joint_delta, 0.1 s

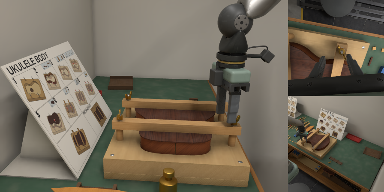R joints -2 5 7 129 -2 46 -5, 393 52 135, -1 -1 -100, -26 97 -1, 52. Torso joints 506. Base. Camera 543 750 398, 7 -95 -31, -100 -8 1

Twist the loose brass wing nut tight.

R492489506515501496512484 B500500500
